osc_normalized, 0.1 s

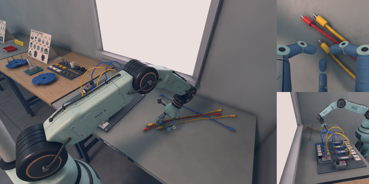R 480 -159 26, -45 27 -85, 73 -43 -52, 31, tips 0 -23 133, 20 12 132, -20 12 133. Base. Camera -50 -369 693, 65 46 -60, 57 -82 -1

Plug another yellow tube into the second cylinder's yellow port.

[0.059, -0.035, 0.028, 0.000, 0.000, 0.000, 0.56, 0.000, 0.000, 0.000, -0.006, -0.002, -0.003, 0.000, 0.000, 0.000, 0.000, 0.000, 0.000]
